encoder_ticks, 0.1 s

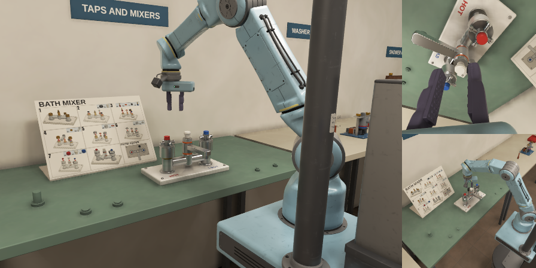R joints -36 26 -31 91 -8 79 26, 549 125 259, 0 0 -100, 72 69 0, 29. Torso joints 532. Base. Camera -381 664 397, 80 -57 -21, -58 -82 1
1637,2341,1694,3089,1956,2946,2340,29,532,0,0,2048

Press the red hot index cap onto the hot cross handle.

1637,2342,1694,3086,1954,2950,2340,29,532,0,0,2048
